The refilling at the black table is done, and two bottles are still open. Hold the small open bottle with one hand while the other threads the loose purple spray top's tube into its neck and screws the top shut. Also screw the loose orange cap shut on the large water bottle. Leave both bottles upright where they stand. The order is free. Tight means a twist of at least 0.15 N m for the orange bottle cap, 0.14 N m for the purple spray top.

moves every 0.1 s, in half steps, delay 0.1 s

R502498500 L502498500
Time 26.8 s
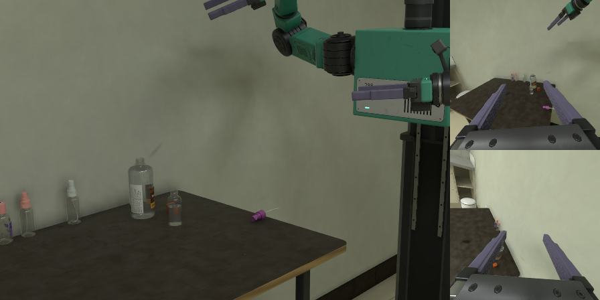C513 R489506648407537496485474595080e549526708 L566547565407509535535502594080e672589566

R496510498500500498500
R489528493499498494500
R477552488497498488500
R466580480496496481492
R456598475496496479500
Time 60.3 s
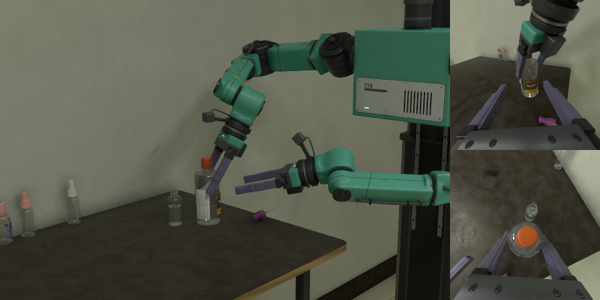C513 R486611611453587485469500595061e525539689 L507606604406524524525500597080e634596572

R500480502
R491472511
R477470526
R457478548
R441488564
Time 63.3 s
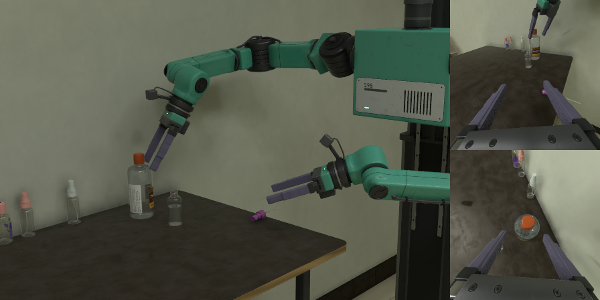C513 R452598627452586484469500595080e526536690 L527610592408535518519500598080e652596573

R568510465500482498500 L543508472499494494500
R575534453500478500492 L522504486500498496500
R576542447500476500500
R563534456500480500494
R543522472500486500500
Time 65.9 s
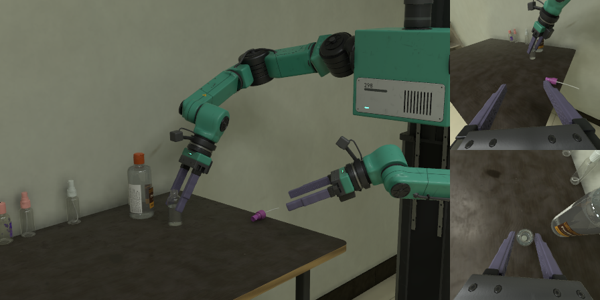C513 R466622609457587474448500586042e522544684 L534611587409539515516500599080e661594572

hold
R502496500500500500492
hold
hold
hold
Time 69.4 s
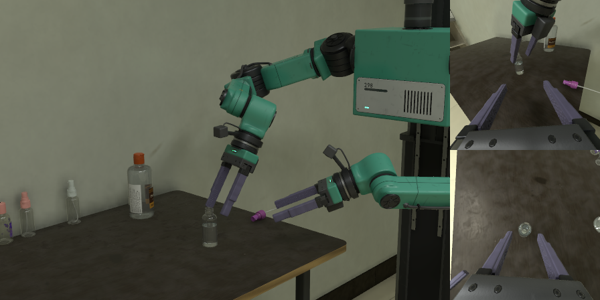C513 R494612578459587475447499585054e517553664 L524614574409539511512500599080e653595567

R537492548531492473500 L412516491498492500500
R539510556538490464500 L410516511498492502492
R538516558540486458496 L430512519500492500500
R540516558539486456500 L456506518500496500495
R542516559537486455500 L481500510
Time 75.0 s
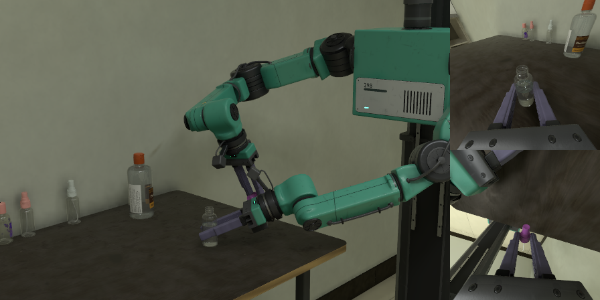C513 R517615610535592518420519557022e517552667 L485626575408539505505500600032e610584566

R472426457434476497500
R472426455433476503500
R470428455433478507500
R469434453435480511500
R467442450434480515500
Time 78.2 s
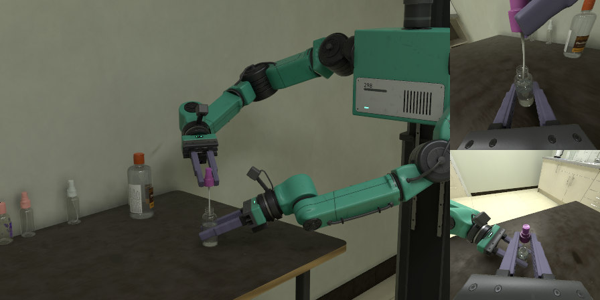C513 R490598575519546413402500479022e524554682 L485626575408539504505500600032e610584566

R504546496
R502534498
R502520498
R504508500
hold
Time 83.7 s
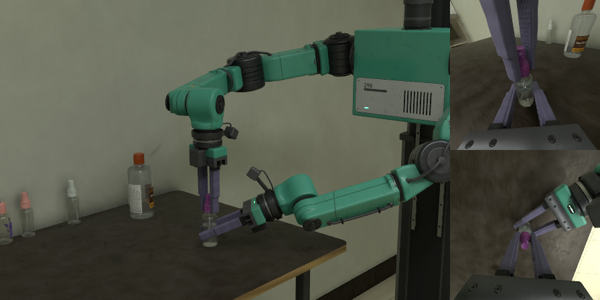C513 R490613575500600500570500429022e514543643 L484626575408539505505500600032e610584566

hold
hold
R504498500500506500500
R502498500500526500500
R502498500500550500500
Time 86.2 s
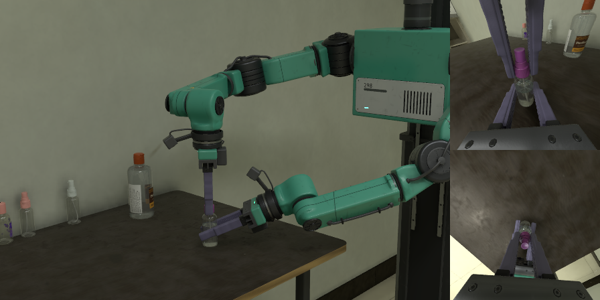C513 R489613575500600500507500600022e514546643 L484626575408539505505500600032e610584566

R504500500500608500500
R504500500500610500500
R504500500500610500500
R502500500500610500500
R502500500500610500500
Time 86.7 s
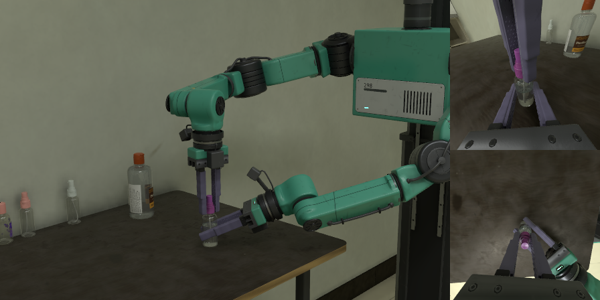C513 R490613575500600500589500545022e514547643 L485626575408539505505500600032e610584566

R502500500500604500500
R504500500500584500500e500496498
R502500500500558500500
R502498500500530500500
hold
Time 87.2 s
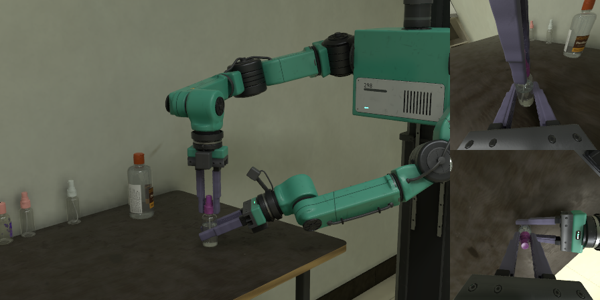C513 R490613575500600500596500471022e514547643 L484626575408539505505500600032e610584566

L504496500
hold
R502500500500500500514
hold
hold
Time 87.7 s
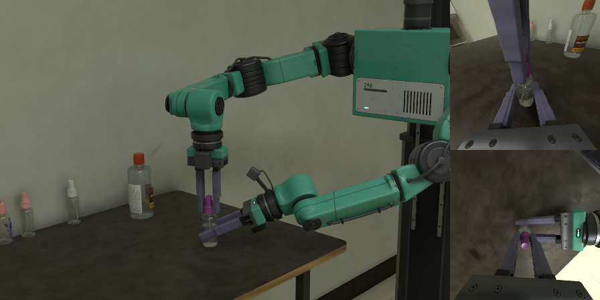C513 R490613575500600500595500469022e514547643 L484626575408540505505500600032e610584566

hold
R504498500500494500500
R504498500500474500500
R504498500500448500500
R502496500500420500500
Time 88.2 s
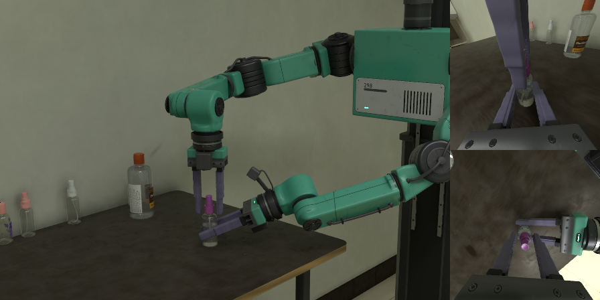C513 R490614575500600500599500483036e514547642 L484626575408539505505500600032e610584566

R502496500500398500500
R504498500500390500500
R504498500500388502500
R502496500498388502500
R502496500500388500500
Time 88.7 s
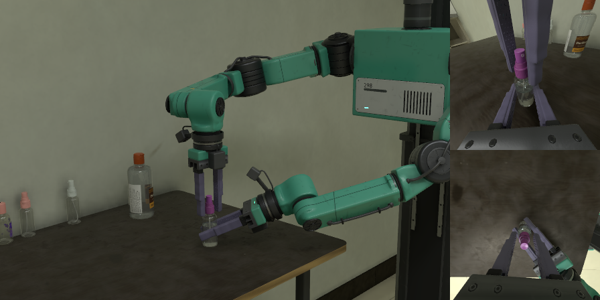C513 R490614575500600500569500572036e514546642 L485626575408539505505500600032e610584566

R502498500500388500500
R502498498500388500500
R502498500500388500500
R502498500500388500500
R502498500500388500500
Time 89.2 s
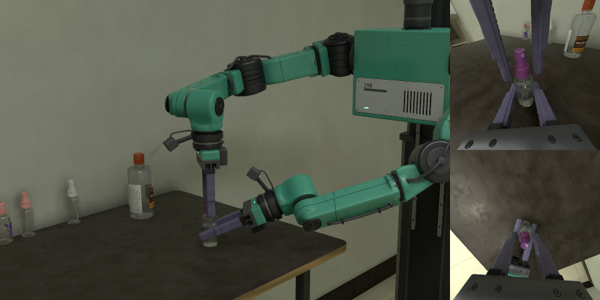C513 R490614575500600500471500596036e514546642 L485626575408539505505500600032e610584566

R504496500500388500500
R504496500498388500500
R502498500498388500500
R502498500500388500500
R502498500500388500500
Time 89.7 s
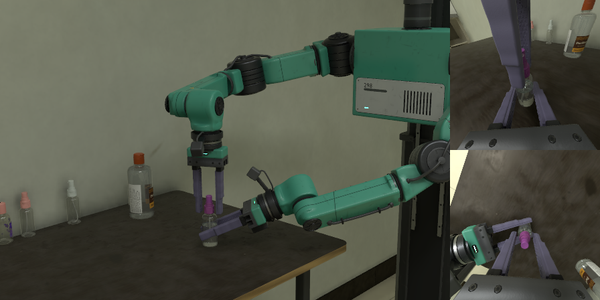C513 R489613575500600500402500521036e514545643 L485626575408539505505500600032e610584566

R504498500500388500500
R504498500500394502500
R502496500500414502500
R502496502500438500492
R502498500500468500500
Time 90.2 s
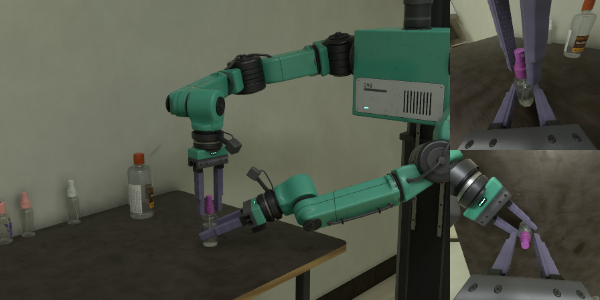C513 R490613575500600500424500435036e514545643 L485626575408539505505500600032e610584566

hold
hold
hold
R504498502500500500500
R502498502500500500492
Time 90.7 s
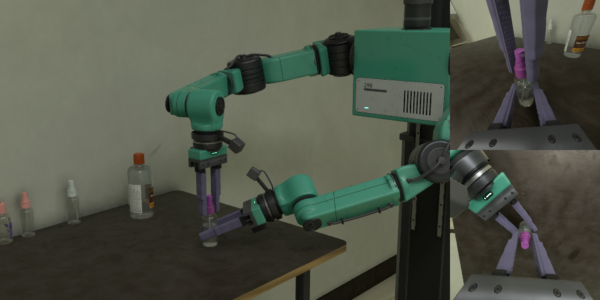C513 R490613575500600500430500428028e514545642 L485626575408539505505500600032e610584566

R502498500
R502498500500500500492
hold
R504496500500506500500
R504496500500528500500
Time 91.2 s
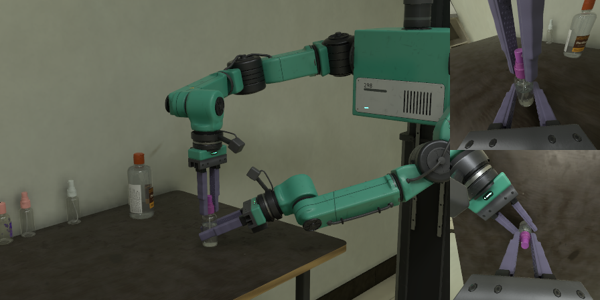C513 R489613575500600500430500429022e514545643 L484626575408539504505500600032e610584566

R504498500500554500500
R502498500500582500500
R502498500500604500500
R502498500500612500500
R504498500500614500500
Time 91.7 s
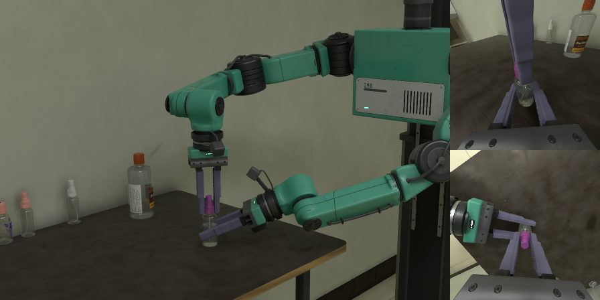C513 R489613575500600500400500491022e514545642 L484626575408539505505500600032e610584566

R504498500500616500500
R504498500500616500500
R502498500500614500500
R502498502500614500500
R502498502500616500500e499496494
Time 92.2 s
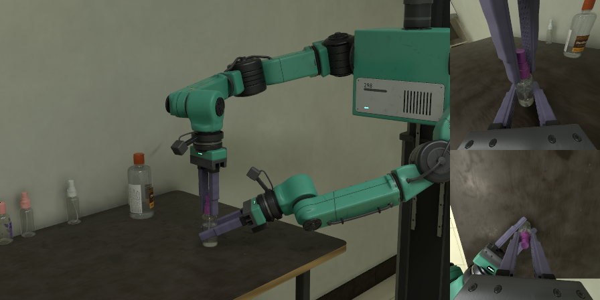C513 R490614575500600500445500584022e514546643 L484626575408540505505500600032e610584566

R502498500500616500500
R502498500500614500500
R504498500500614500500
R504498502500612500500
R502498502500608500500
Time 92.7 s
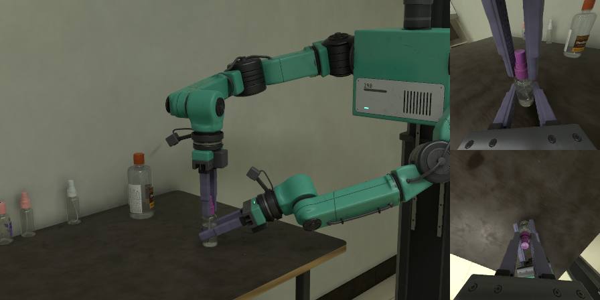C513 R490614575500600500549500587022e514546643 L484626575408539505505500600032e610584566

R502498502500594498500
R502498500500580500500
R502498500500572500500
R502498500500564500500
R502500500500552500500
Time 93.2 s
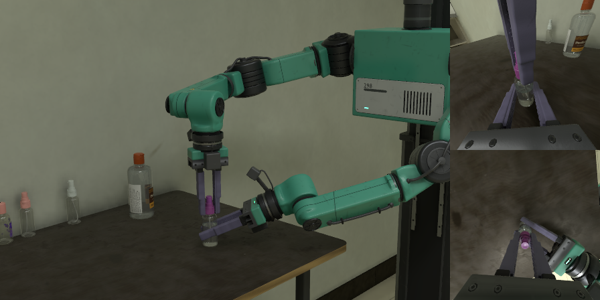C513 R490614575500600500596500527022e514547643 L485626575408540505506500600032e610584566

R502500500500538500500
R502498500500522500500
R502498498
hold
hold
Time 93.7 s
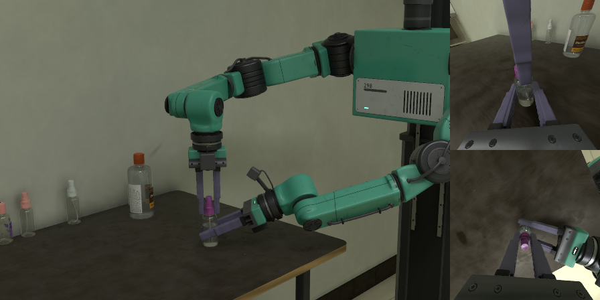C513 R490614575501600500600499504022e514547642 L485626575408540505506500600032e610584565

R502496498 L502496500500498502528
R502490498 L504496502
R496478502 L512492505
R483470510 L524488502
R455476524 L542482498
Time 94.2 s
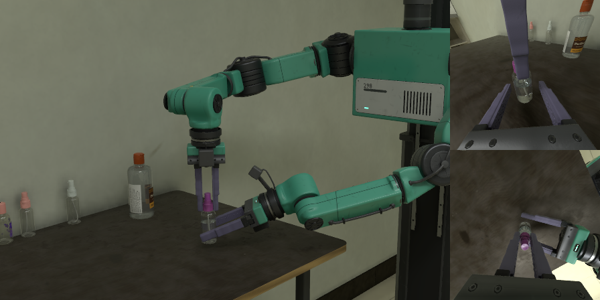C513 R488611575501600500600499503022e514546643 L486625576408539505505499600060e611586567

R432488535 L557476496
R427496547 L561472494
R434496558 L559472496
R449496571 L546478499
R468498581 L530486501
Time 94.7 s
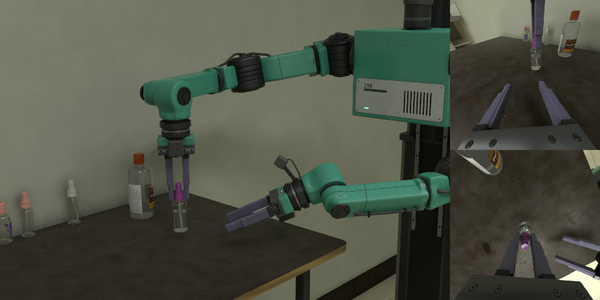C513 R471609588501600500600499504022e514544645 L501619574408539504504500600060e627594572

R485500589 L516492502
R495502590
R502510564
R503522534
R503522512
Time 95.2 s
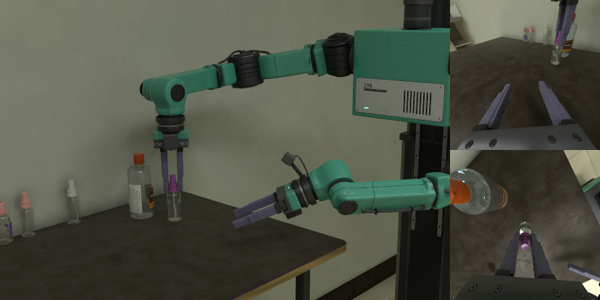C513 R467611608500600500600500504022e514544662 L503618574408539504505500600060e631595573

R502514502500500502520
R504506500
hold
hold
hold
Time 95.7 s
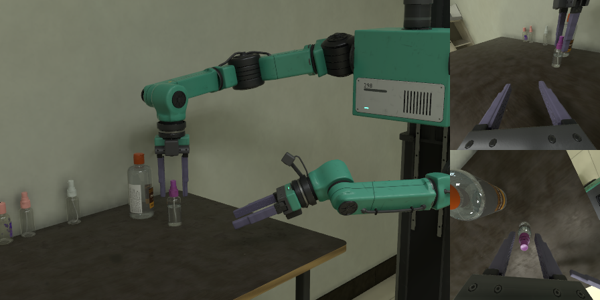C513 R467614609500600500600500504042e514545664 L503618574408539504505500600060e631595572

hold
hold
hold
R500496500 L502498500
L500500500
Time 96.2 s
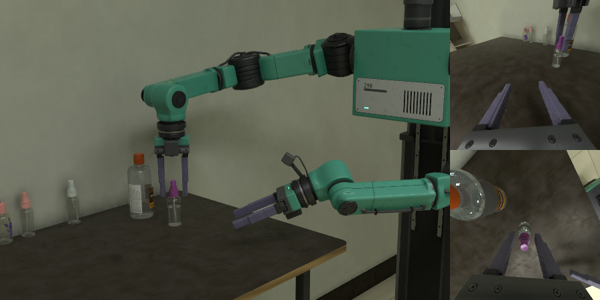C513 R467614609500600500600500504042e514545664 L503618574408539504505500600060e631595572

hold
L502498500
hold
R504496500
R504486500
R502472500
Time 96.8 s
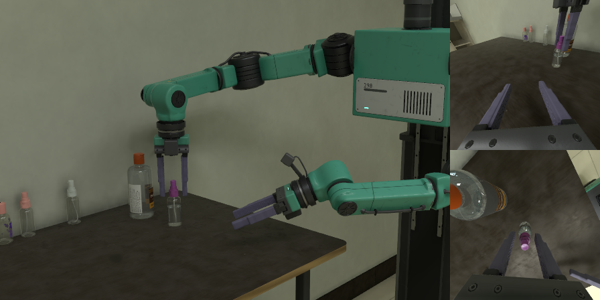C513 R467614609500600500600500504042e514545663 L503618574408539504505500600060e631595572

R502454500
R506438501500500500538
R519430506
R533430513
R550436519
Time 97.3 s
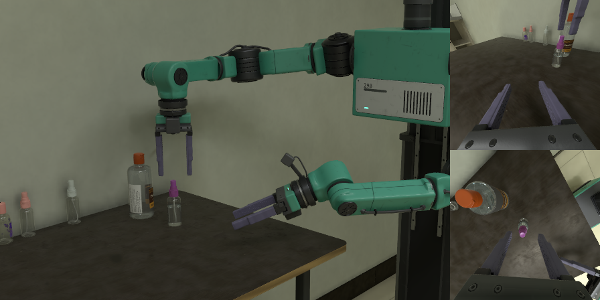C513 R469599610499600499600501504072e514541666 L503618574408539505505500600060e631595572

R560444522
R550456519
R535472514
R519488506
R508496501
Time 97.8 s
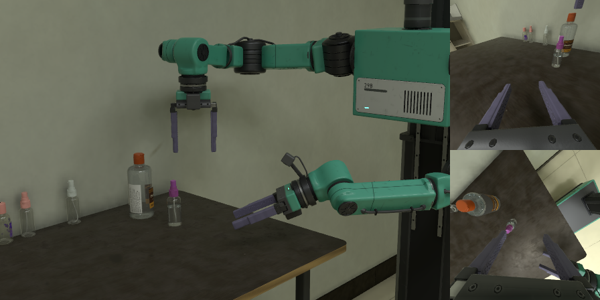C513 R481588615499600499600501504080e517537676 L503618574408539504505500600060e631595572

hold
hold
hold
hold
hold
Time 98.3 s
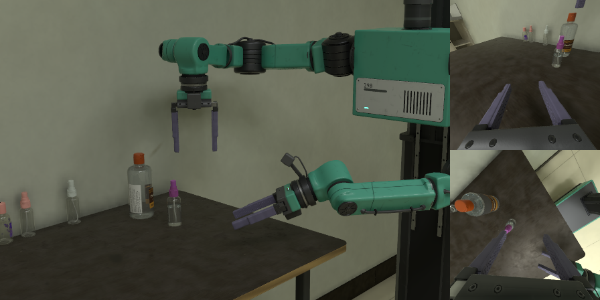C513 R481588615500600500600500504080e517537676 L503618574408539504505500600060e631595572

hold
hold
hold
hold
hold
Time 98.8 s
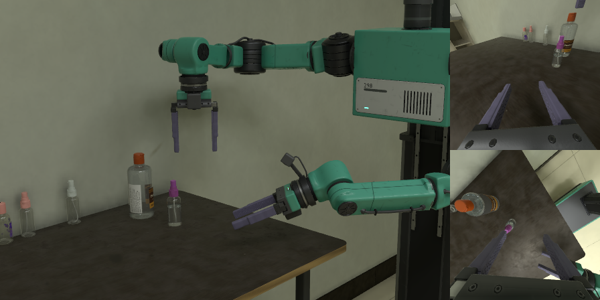C513 R481588615500600500600500504080e517537676 L503618574408539504505500600060e631595572

done
